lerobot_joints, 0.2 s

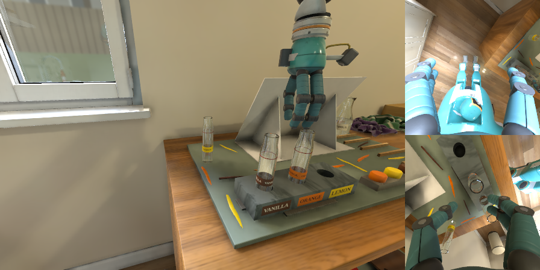R joints 28 130 -40 126 -61 58 69, 268 -449 201, -3 4 -100, -58 82 5, 54, tips 0 -37 146, 12 35 146, -12 35 147. L joints 122 32 -67 72 -69 107 -19, 439 -21 428, 1 0 -100, 0 -100 0, 126, tips 0 75 145, 12 -74 147, -12 -74 147. Torso joints 478. Base. Head -46 21. Camera 173 -66 291, 65 -67 -36, -72 -70 0
{"right_j1.pos": 28.3, "right_j2.pos": 129.6, "right_j3.pos": -39.5, "right_j4.pos": 125.5, "right_j5.pos": -61.1, "right_j6.pos": 58.1, "right_j7.pos": 69.2, "right_grip.pos": 43, "right_thumb_x.pos": 0.0, "right_thumb_y.pos": -36.5, "right_thumb_z.pos": 145.6, "right_index_x.pos": 11.5, "right_index_y.pos": 34.9, "right_index_z.pos": 146.3, "right_middle_x.pos": -11.5, "right_middle_y.pos": 35.1, "right_middle_z.pos": 146.8, "left_j1.pos": 122.1, "left_j2.pos": 32.2, "left_j3.pos": -66.9, "left_j4.pos": 71.6, "left_j5.pos": -68.9, "left_j6.pos": 107.4, "left_j7.pos": -18.7, "left_grip.pos": 100, "left_thumb_x.pos": 0.0, "left_thumb_y.pos": 75.1, "left_thumb_z.pos": 145.4, "left_index_x.pos": 11.5, "left_index_y.pos": -74.0, "left_index_z.pos": 146.6, "left_middle_x.pos": -11.5, "left_middle_y.pos": -74.0, "left_middle_z.pos": 146.6, "t1.pos": 478.1, "forward.pos": 0.0, "left.pos": 0.0, "turn_left.pos": 0.0, "pan.pos": -45.8, "tilt.pos": 21.1}

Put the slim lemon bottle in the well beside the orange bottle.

{"right_j1.pos": 24.9, "right_j2.pos": 116.3, "right_j3.pos": -25.8, "right_j4.pos": 117.4, "right_j5.pos": -66.4, "right_j6.pos": 70.6, "right_j7.pos": 75.2, "right_grip.pos": 44, "right_thumb_x.pos": 0.0, "right_thumb_y.pos": -36.9, "right_thumb_z.pos": 145.6, "right_index_x.pos": 11.5, "right_index_y.pos": 35.5, "right_index_z.pos": 146.3, "right_middle_x.pos": -11.5, "right_middle_y.pos": 35.7, "right_middle_z.pos": 146.8, "left_j1.pos": 122.2, "left_j2.pos": 32.2, "left_j3.pos": -66.9, "left_j4.pos": 71.6, "left_j5.pos": -68.9, "left_j6.pos": 107.4, "left_j7.pos": -18.7, "left_grip.pos": 100, "left_thumb_x.pos": 0.0, "left_thumb_y.pos": 75.1, "left_thumb_z.pos": 145.4, "left_index_x.pos": 11.5, "left_index_y.pos": -74.0, "left_index_z.pos": 146.6, "left_middle_x.pos": -11.5, "left_middle_y.pos": -74.0, "left_middle_z.pos": 146.6, "t1.pos": 477.9, "forward.pos": -0.1, "left.pos": -0.2, "turn_left.pos": 0.0, "pan.pos": -45.7, "tilt.pos": 21.0}
